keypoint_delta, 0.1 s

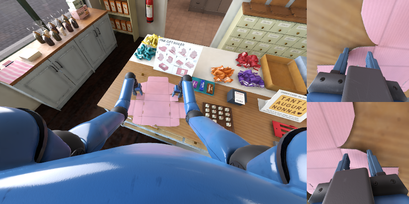R 208 798 508, -16 99 1, 99 16 -6, 47. L -136 798 528, 16 99 -1, 98 -16 -6, 46. Base. Camera 827, 0 88 48, 100 0 0

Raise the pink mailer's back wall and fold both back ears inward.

R509487499477487502465500503 L492487500521487499533499498 B500500500
